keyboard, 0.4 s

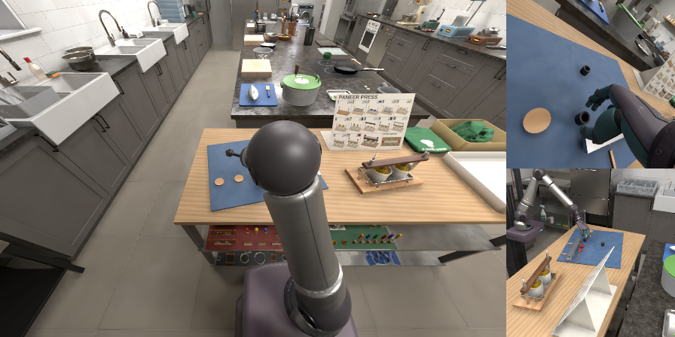R 22 610 526, 0 100 0, 38 0 93, 38, tips 15 20 124, 24 74 126, 6 74 125, -10 40 66, -21 39 60. Base. Head 0 48. Camera 1511, 0 74 67, 100 0 0

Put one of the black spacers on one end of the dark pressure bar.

> f12 x16 thumb 0 5 0 index 0 -8 0 middle 0 -7 0
